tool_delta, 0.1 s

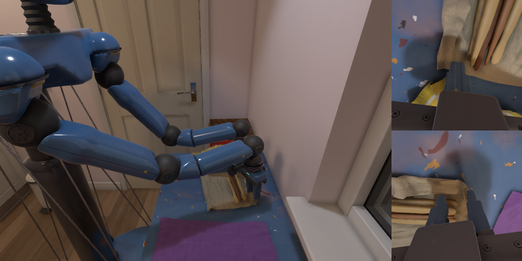R 205 633 606, 9 100 -4, 41 -7 -91, 30. L 176 648 768, 0 100 -1, -99 0 -12, 0. Base. Camera 1504, -2 48 87, 100 5 0

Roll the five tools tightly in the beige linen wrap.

R499500502499498518500 L500501503500500500502
